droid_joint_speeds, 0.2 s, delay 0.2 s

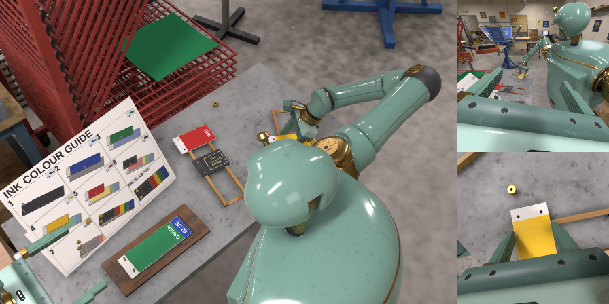R joints 70 119 -103 119 -75 35 -68, 256 -499 25, 39 26 -88, 58 -82 1, 69. L joints 73 60 -34 96 -50 106 -101, 387 228 439, -35 -93 -7, -90 36 -23, 110. Torso joints 313. Base. Camera 8 410 1201, 27 -53 -80, -89 -45 0

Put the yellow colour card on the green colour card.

[-0.04, 0.10, 0.17, 0.08, -0.01, 0.13, 0.01, 0.46, -0.01, 0.01, 0.00, 0.00, 0.00, 0.00, 0.00, 0.00, 0.000, 0.000, 0.000, 0.00]
